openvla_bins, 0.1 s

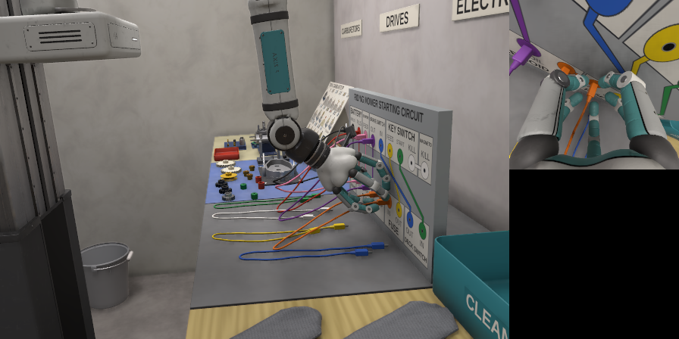R 270 56 969, 83 54 15, -17 49 -85, 39, tips 0 -27 147, 23 -7 145, 16 22 147, -17 23 147, -27 -8 147. Base. Camera 416, -6 -97 -25

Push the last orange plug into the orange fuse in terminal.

120 124 126 128 127 131 63 128 128 128 128 128 128 128 128 128 128 128 128 129 128 128 128 128 128
